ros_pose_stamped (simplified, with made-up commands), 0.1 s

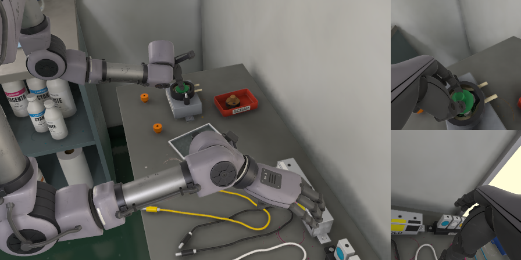R 494 -219 184, 30 -2 -95, 84 -47 27, 96, tips 15 -12 123, 26 105 124, 5 106 125, -16 106 122, -40 102 103. L 408 424 85, 27 -1 -96, 0 -100 2, 4, tips 15 -32 124, 21 -58 125, 5 -45 62, -12 -43 55, -28 -40 51. Base. Camera 207 -662 838, 16 73 -66, 97 -26 -5
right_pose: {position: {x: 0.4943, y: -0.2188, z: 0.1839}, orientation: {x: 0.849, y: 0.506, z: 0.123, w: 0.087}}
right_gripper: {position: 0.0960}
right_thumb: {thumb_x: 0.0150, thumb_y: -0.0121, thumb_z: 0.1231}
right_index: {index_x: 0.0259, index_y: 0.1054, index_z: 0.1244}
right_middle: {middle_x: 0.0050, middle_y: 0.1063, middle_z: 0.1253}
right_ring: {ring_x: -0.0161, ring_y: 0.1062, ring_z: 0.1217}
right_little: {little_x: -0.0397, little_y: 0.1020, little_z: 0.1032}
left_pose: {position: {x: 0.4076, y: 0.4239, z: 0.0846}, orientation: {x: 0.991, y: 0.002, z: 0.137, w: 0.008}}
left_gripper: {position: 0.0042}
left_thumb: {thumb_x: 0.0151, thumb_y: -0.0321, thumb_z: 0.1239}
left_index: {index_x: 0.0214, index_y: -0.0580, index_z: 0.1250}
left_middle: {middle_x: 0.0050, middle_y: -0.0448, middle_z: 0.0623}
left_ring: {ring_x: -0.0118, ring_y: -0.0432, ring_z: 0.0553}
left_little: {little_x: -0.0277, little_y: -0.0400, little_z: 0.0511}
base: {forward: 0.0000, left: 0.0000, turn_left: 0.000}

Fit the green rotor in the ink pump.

right_pose: {position: {x: 0.4938, y: -0.2195, z: 0.1839}, orientation: {x: 0.849, y: 0.506, z: 0.123, w: 0.087}}
left_pose: {position: {x: 0.4040, y: 0.4216, z: 0.0740}, orientation: {x: 0.991, y: 0.004, z: 0.134, w: 0.009}}
left_gripper: {position: 0.0000}
left_thumb: {thumb_x: 0.0202, thumb_y: -0.0524, thumb_z: 0.1168}
left_index: {index_x: 0.0194, index_y: -0.0381, index_z: 0.1161}
left_middle: {middle_x: 0.0050, middle_y: -0.0448, middle_z: 0.0622}
left_ring: {ring_x: -0.0116, ring_y: -0.0427, ring_z: 0.0556}
left_little: {little_x: -0.0275, little_y: -0.0401, little_z: 0.0510}
